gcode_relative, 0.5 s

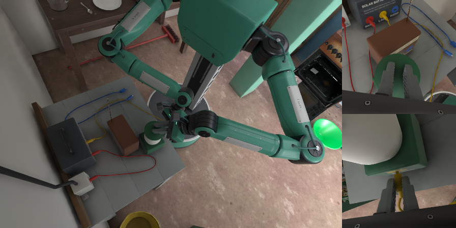R 497 128 51, 55 10 -83, -36 -87 -35, 12. L 561 111 202, 36 -64 -68, -88 -48 -1, 16. Base. Camera 833 242 923, -44 -16 -88, -63 76 18

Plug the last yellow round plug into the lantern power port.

T1 G91 G1 X6.4 Y-2.6 Z0.3 A0.0 B0.2 C0.2 S0.0
